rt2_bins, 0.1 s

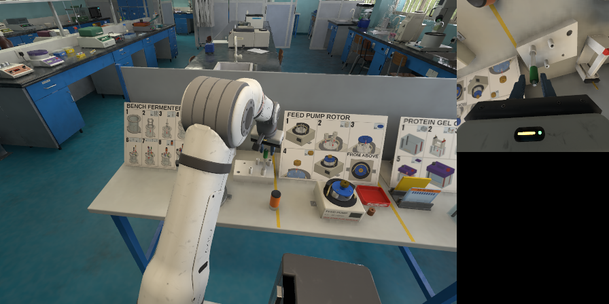R -97 -636 945, -10 -35 -93, 97 -26 0, 32. Base. Head -80 37. Camera -62 64 1458, 14 -78 -60, -98 -17 0

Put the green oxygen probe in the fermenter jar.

0 128 128 126 128 128 128 182 128 128 128 128 128
